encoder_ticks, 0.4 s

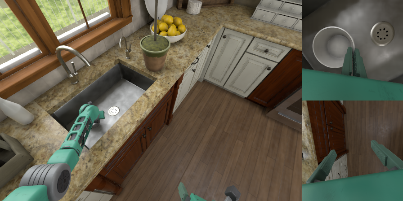R joints -22 -60 68 109 143 113 165, 343 -96 1085, 38 16 -91, 3 -99 -16, 104. L joints 30 27 7 36 5 -57 27, 524 571 760, 25 29 -92, 60 -79 -9, 6. Torso joints 424. Base. Camera 265 32 1637, 52 26 -82, 45 -89 0
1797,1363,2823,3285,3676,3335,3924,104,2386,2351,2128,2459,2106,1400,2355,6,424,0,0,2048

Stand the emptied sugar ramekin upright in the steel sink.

1798,1362,2823,3285,3676,3336,3923,104,2385,2412,2079,2393,2074,1464,2353,0,424,0,0,2048
